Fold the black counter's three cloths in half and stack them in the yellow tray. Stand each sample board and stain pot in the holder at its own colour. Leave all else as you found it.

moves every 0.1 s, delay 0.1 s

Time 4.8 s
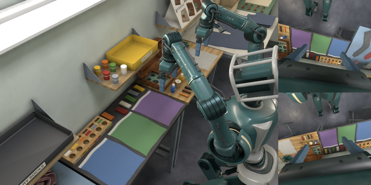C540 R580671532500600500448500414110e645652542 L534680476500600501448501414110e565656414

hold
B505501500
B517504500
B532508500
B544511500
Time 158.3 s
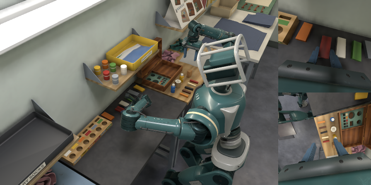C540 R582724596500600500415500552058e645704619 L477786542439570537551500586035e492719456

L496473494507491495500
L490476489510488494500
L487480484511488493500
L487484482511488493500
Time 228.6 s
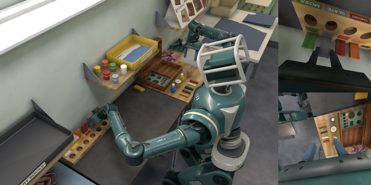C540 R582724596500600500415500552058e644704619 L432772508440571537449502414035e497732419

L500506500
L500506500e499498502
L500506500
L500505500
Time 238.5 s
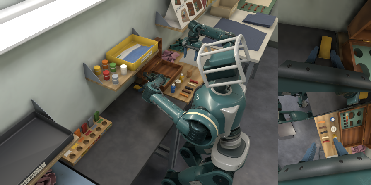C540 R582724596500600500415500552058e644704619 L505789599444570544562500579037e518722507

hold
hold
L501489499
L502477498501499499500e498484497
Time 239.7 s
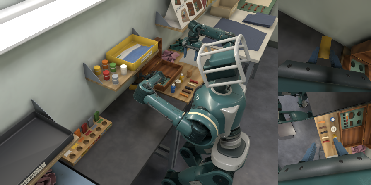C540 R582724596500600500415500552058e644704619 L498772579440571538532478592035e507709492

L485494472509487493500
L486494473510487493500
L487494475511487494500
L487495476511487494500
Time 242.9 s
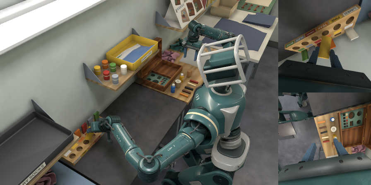C540 R582724596500600500415500552058e644704619 L437764477440571536422457455035e512725396

L481501477511487494500
L482501481511487494500
L484501486511487493500
L486501490510488493500
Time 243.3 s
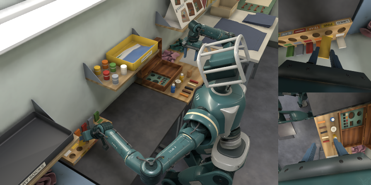C540 R582724596500600500415500552058e644704619 L428765468439570536430474434035e514726393

L484502497510488493500
L480504503511488493500
L474505509511488494500e484496520
L471506513509489494500
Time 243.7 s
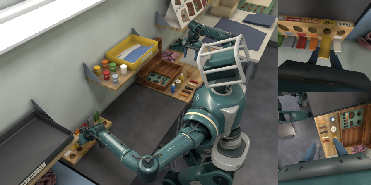C540 R582724596500600500415500552058e644704619 L420766467440571537441493419035e511726397

L475505514505493497500
L482505511
L490502506
L497501502500500500500
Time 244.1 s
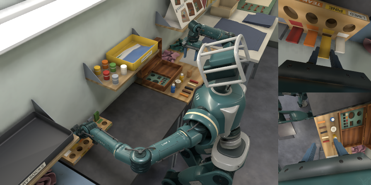C540 R582724596500600500415500552058e644704619 L411768472440571537448501414035e504725406

hold
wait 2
L501502499
L501504499501501500500
L500506500
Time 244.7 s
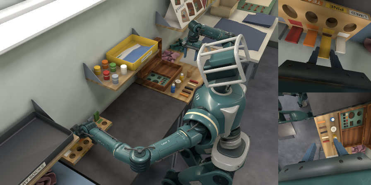C540 R582724596500600500415500552058e644704619 L410769473440571537448501414035e503725407

L500506500
L500506500
L500506500
L500506500
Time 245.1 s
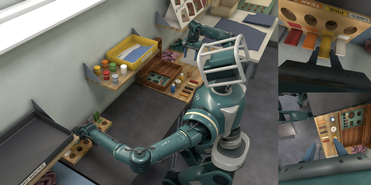C540 R582724596500600500415500552058e644704619 L411771473440571538448501415035e503726407

L500505500
L500505500
L500505500
L500506500
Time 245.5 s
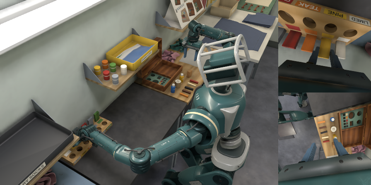C540 R582724596500600500415500552058e644704619 L411774473440571538448501415035e503727407

L500506500
L500506500
L500504500
L500500500
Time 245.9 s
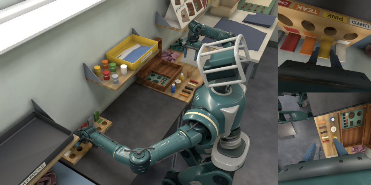C540 R582724596500600500415500552058e644704619 L410776473440571538448501415035e503728407

hold
hold
hold
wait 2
L500500500500500499510
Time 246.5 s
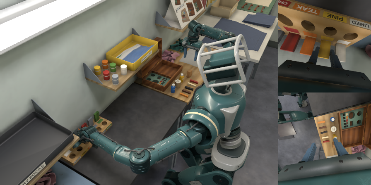C540 R582724596500600500415500552058e644704619 L410776473440571538448501415035e503728407

L500500500500500499509
L500500500
hold
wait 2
L506493496
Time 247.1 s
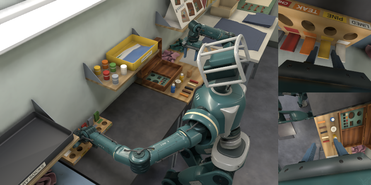C540 R582724596500600500415500552058e644704619 L410776472441571538448502415044e503728407

L513484491
L520476487499499500500
L525473487
L530472489499500499500
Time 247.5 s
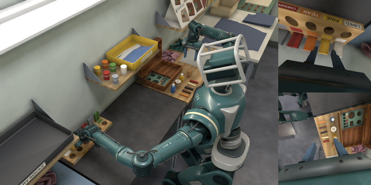C540 R582724596500600500415500552058e644704619 L416770469441571537448501414044e507726402

L533473492498500498500
L535473496497500497500
L536474499498500497500
L535473501498500497500
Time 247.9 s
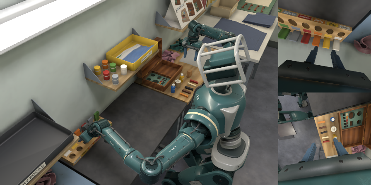C540 R582724596500600500415500552058e644704619 L430758466442574535448500414044e514725393

L534473502498500497500
L533472504498500497500
L532470504498500498500
L532469504498500498500
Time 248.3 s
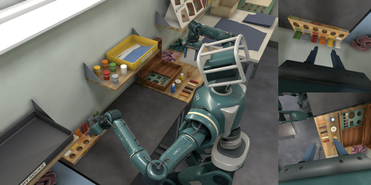C540 R582724596500600500415500552058e644704619 L445746467445577533449500414044e518724390

L533468505499500497503
L532468507499500497500
L530467509499500497500
L528467512498500497500e490484511
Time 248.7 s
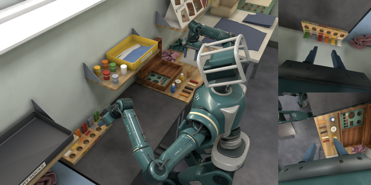C540 R582724596500600500415500552058e644704619 L459732469447579531449500414047e518721390

L526467514
L521468517499500498500
L517468520499500498500
L516467524
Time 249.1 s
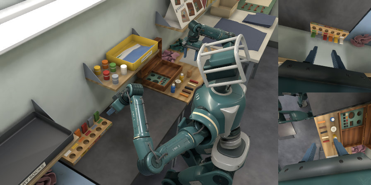C540 R582724596500600500415500552058e644704619 L470718475449581530449500414047e513714397

L516465526
L516466526e491472528
L516467527e494471528
L515471526
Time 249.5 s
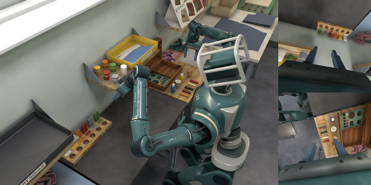C540 R582724596500600500415500552058e644704619 L477703486450582529449499414047e507702409

L512475526
L502480530
L491484534
L486490530
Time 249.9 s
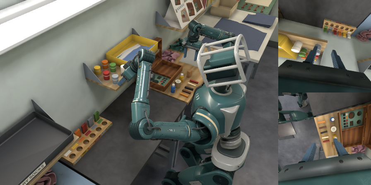C540 R582724596500600500415500552058e644704619 L481692498450582529449499414047e505692422

L487494521
L492497510
hold
L500500500
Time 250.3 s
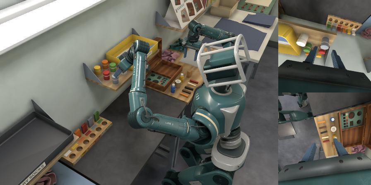C540 R582724596500600500415500552058e644704619 L476688507450582529449499414047e503689431

hold
L500501500
L499504501
L497507501500501499500
L495511502
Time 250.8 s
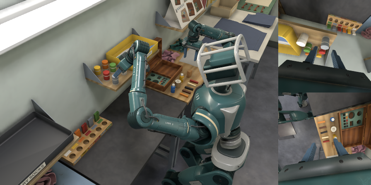C540 R582724596500600500415500552058e644704619 L476689507450582529449499414047e503689431

L494513504
L494514505501500500500e498505497
L493514504e499504497
L494510503
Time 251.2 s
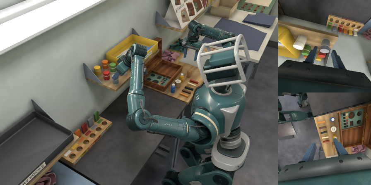C540 R582724596500600500415500552058e644704619 L474694509451582530448500414047e502692430

L496507503
L498504502
hold
hold
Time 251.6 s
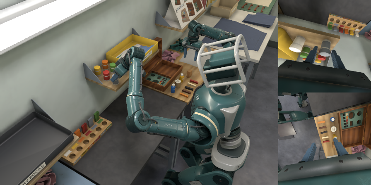C540 R582724596500600500415500552058e644704619 L472698510451582530448500414047e502693430

hold
L500500500500500500475
hold
hold
hold
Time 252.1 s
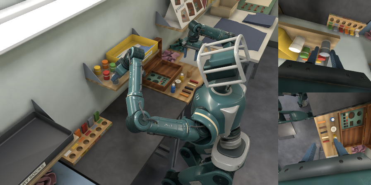C540 R582724596500600500415500552058e644704619 L472698510451582530448500414035e501693430

hold
hold
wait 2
L501490499
L504482497
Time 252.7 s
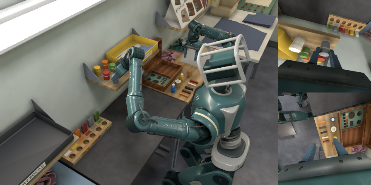C540 R582724596500600500415500552058e644704619 L472698510451582530448500414032e501693430

L513486488
L521496478
L524501471
L522504470
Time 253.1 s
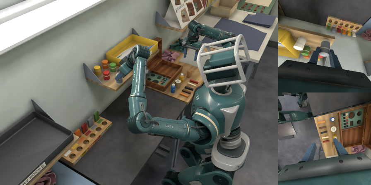C540 R582724596500600500415500552058e644704619 L478693503451582530448501414032e503692427

L515512476
L507522482e504513477
L503533485
L501541487
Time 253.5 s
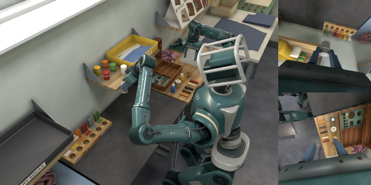C540 R582724596500600500415500552058e644704619 L484700494451582530448500414032e505697416

L500545488
L498545490
L496542492
L493538494
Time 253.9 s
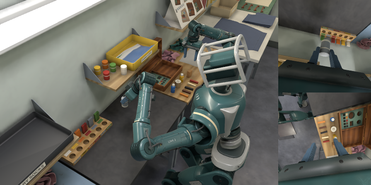C540 R582724596500600500415500552058e644704619 L483719489451582530448500414032e507707406

L490537496
L487537499e505512491
L484537501
L481535503
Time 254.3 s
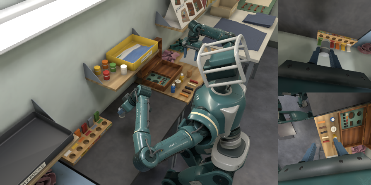C540 R582724596500600500415500552058e644704619 L478736488451582530448500414032e509715400

L479535505
L478534506
L478532506
L477530507
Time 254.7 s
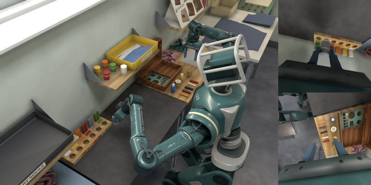C540 R582724596500600500415500552058e644704619 L469751490451582530448501414032e509720400

L476528508
L475526510
L473524511e490503515
L471523513e489502517
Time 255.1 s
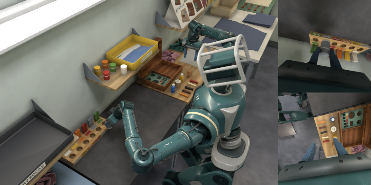C540 R582724596500600500415500552058e644704619 L458764493451582530448501414032e506723404

L470521515e488502520
L471520516
L477515513
L485510509
